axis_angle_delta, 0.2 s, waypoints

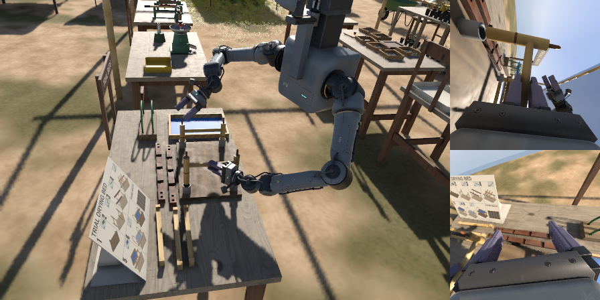R 544 -260 321, 82 0 -57, 0 -100 0, 94. L 515 7 176, 45 -89 0, -1 0 100, 19. Base. Camera 1066 1016 1079, -43 -70 -58, -87 48 6

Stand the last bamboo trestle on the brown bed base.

right position: 0.0 0.0 0.0
left position: 0.0 0.0 0.0; rotation: -0.50 0.86 -0.01 0.5; gripper: 0.0
base: 0.0 0.0 0.0
